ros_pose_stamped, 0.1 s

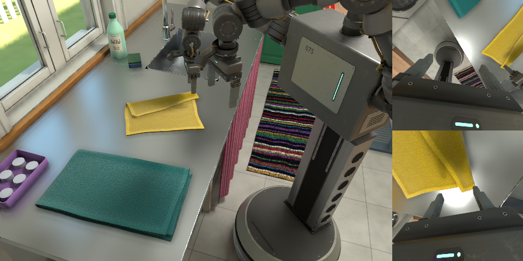R 372 -417 82, 0 0 -100, -28 -96 0, 70. L 454 -60 299, 0 0 -100, 0 -100 0, 110. Camera 862 563 821, -34 -66 -67, -89 46 1
right_pose: {position: {x: 0.3718, y: -0.4167, z: 0.0822}, orientation: {x: -0.990, y: 0.142, z: 0.000, w: 0.001}}
right_gripper: {position: 0.0699}
left_pose: {position: {x: 0.4542, y: -0.0595, z: 0.2987}, orientation: {x: -1.000, y: -0.001, z: 0.001, w: 0.000}}
left_gripper: {position: 0.1100}

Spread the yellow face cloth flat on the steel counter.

right_pose: {position: {x: 0.3652, y: -0.4169, z: 0.0700}, orientation: {x: -0.988, y: 0.155, z: 0.000, w: 0.001}}
right_gripper: {position: 0.0509}
left_pose: {position: {x: 0.4536, y: -0.0595, z: 0.2988}, orientation: {x: -1.000, y: -0.001, z: 0.000, w: 0.000}}
